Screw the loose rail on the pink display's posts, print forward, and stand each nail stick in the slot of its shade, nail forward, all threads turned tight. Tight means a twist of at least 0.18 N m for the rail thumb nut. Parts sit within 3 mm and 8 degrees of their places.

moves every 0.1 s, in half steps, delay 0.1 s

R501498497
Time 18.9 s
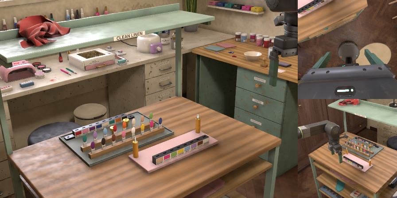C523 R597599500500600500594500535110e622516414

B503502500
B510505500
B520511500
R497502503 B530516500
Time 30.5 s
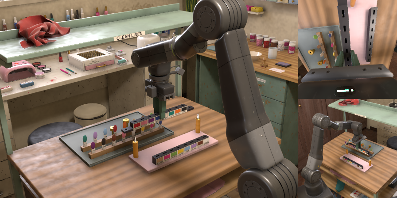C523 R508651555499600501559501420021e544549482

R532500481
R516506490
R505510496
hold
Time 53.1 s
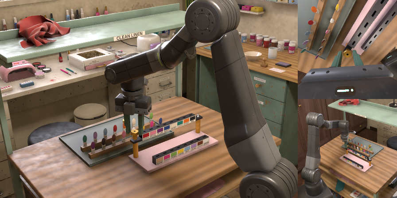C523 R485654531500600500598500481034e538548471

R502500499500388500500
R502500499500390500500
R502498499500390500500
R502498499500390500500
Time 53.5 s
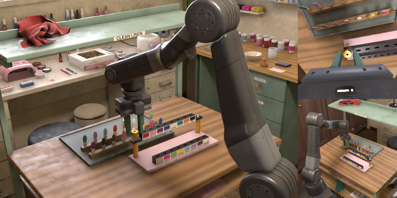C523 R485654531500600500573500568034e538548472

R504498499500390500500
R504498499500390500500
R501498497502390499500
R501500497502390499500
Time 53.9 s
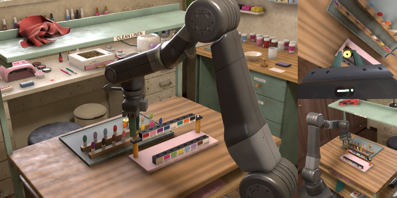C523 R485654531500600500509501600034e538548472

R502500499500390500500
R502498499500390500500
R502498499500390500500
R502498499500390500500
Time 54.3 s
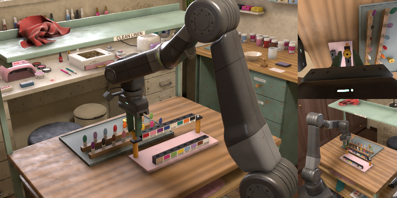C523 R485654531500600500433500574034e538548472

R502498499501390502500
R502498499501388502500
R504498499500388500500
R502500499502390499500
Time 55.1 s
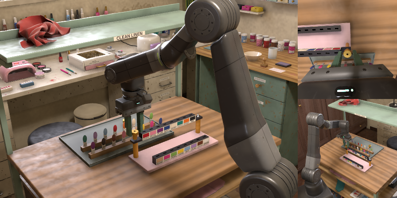C523 R485654531500600500423500436034e538548472

R502498499500500500484
hold
hold
hold
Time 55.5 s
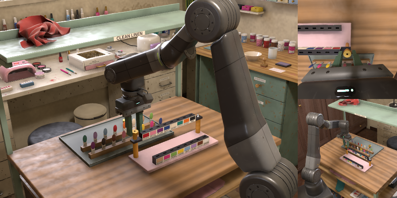C523 R485654531500600500424500435026e538548472

R502500499500508500500
R502500499500546500500
R502500499500588500500
R502500499500606500490
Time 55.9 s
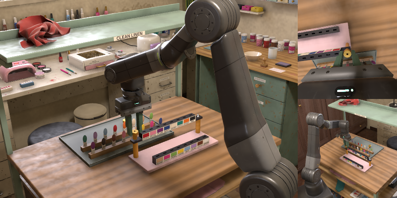C523 R485654531500600500407500464026e538548472

R502500499500610500500
R502500499500610500500
R502500499501610502500
R501500497501612502500
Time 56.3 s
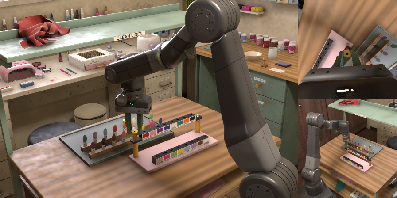C523 R485654531500600500406500535026e538548472

R501500497500612500500
R502500499500610500500
R502500499501610502500
R502500499501610502500
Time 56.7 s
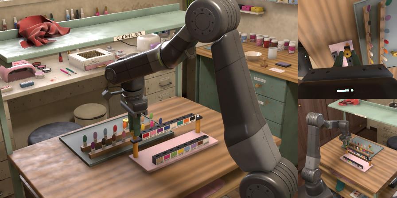C523 R485654531500600500463500593026e538548471

R500500500500610500500
R500500500500610500500
R500500500501610502500
R500500500501610502500
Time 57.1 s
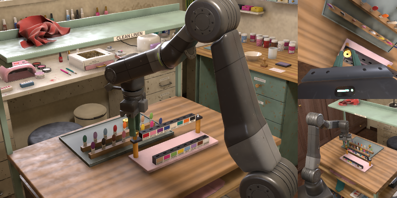C523 R485654531500600500544500590026e538548472

R500500500501612502500
R500500500499612503500
R500500500499610503500
R502500499500610500500
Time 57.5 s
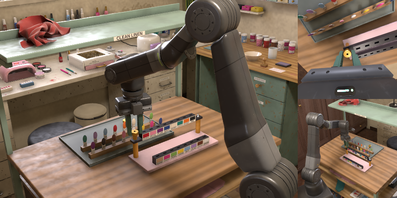C523 R485654531500600500596500527026e538548471

R502500499500610500500
R503500501501610502500
R503500501501610502500
R503500501500612500500
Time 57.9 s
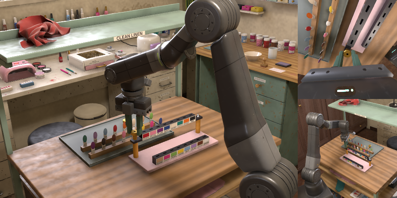C523 R485654531500600500579500439026e538548472

R502500499500612500500
R502500499500610500500
R502500499500610500500
R502500499500610500500
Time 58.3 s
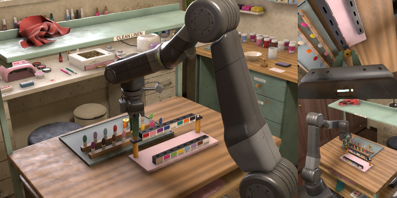C523 R485654531500600500518500402026e537548472

R502500499500602500510
R502500499500564500508
R502500499501524502500
hold
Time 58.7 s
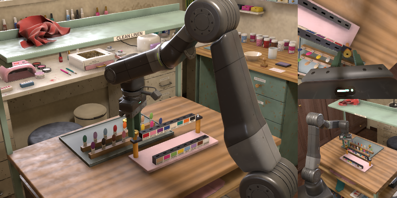C523 R485655531500600500459500409036e537548472

hold
hold
R502498499
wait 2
R502498499500454500500
R502498499499406498500
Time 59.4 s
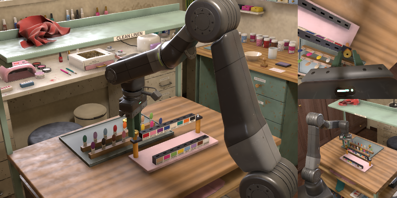C523 R485655531499600500463500407034e538548472

R504498499499390498500
R504500499500390500500
R502498499500390500500
R501498497500390500500
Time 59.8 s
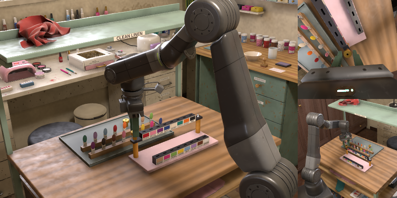C523 R485655531500600500533500406034e537548472

R501498497500390500500
R502498499500390500500
R502498499500390500500
R502500499500390500500
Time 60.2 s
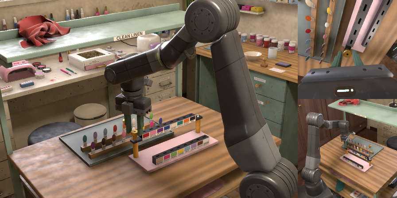C523 R485654531500600500592500461034e537548472

R502500499500390500500
R502498499500388500500
R504498499500388500500
R504498499500390500500
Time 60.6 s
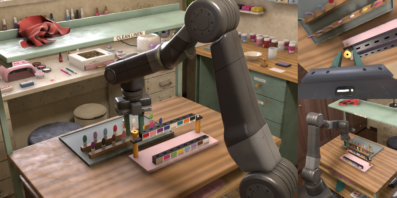C523 R485655531500600500591500542034e537548472

R502498499500390500500
R502498499500390500500
R502500499500390500500
R501500497500390500500
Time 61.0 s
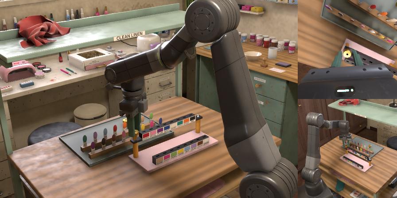C523 R485654531500600500530500596034e538548472

R501498497500390500500
R502498499500390500500
R502498499500390500500
R502498499500390500500
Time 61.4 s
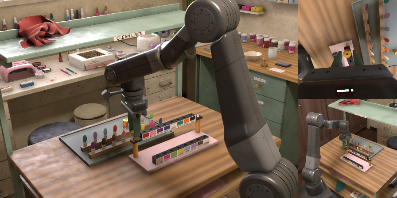C523 R485654531500600500449500586034e537548472

R502498499501390502500
R502500499501390502500
R504500499500390500500
R502498499500388500500
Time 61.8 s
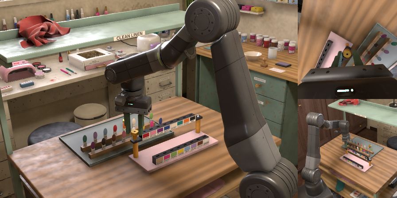C523 R485655531500600500402500520034e538548472

R502498499500388500500
R502498499500398500500
R501498497500436500500
hold
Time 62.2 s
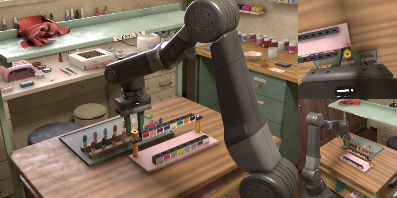C523 R485655531500600499418500443034e537548472

hold
R502500499501500502484
hold
R504498499
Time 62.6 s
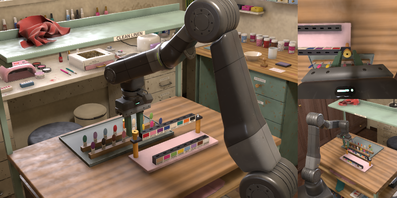C523 R485655531500600500424500434034e537548472

hold
hold
hold
R502498499500508500500
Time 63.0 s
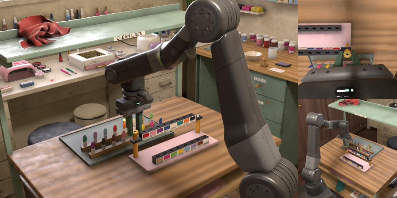C523 R485655531500600500424500434026e538548472

R502498499500546500500
R502498499500588500490
R502498499500608500500
R502498499500610500500
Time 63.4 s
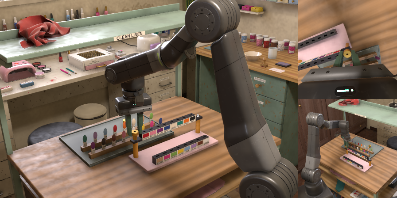C523 R485655531500600500404500474025e538548472

R502498499500610500500
R502498499500610500500
R502498499500610500500
R502498499500610500500
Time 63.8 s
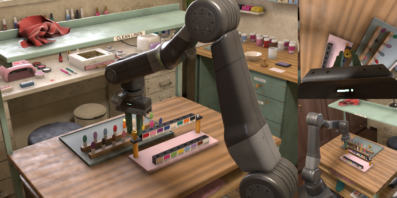C523 R485655531500600500416500554025e538548472

R502498499500610500500
R502500499500610500500
R502500499500612500500
R502500499500612500500
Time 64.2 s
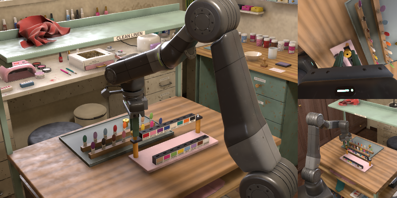C523 R485655531500600500483500599025e538548471

R502500499498610501500
R502500499498610501500
R502500499500610500500
R502500499500610500500
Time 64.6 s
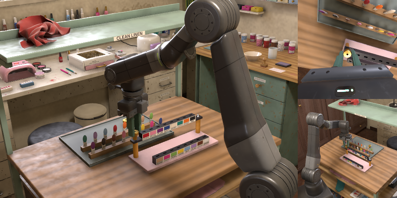C523 R485655531500600500562500579025e537548472

R502500499500610500500
R502500499500612500500
R502500499500612500500
R502500499500610500500
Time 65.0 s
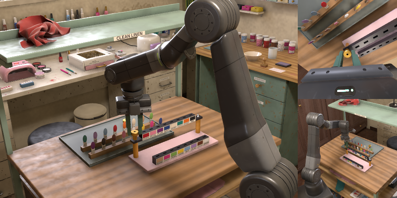C523 R485655531500600500600500507025e537548472

R502500499500610500500
R502500499500610500500
R502500499500610500500
R502500499500610500500
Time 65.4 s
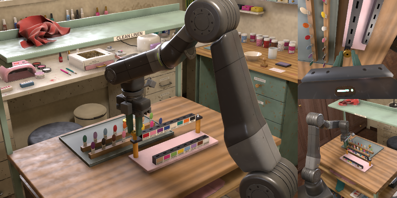C523 R485655531500600500572500431025e537548472

R502500499500610500500
R502500499500612500500
R502500499500612500500
R502500499500602500510
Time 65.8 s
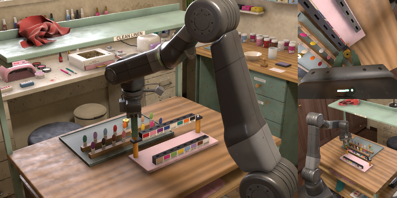C523 R485655531500600500497500400025e537548472

R502500499500564500509
hold
hold
R502498499500500500500
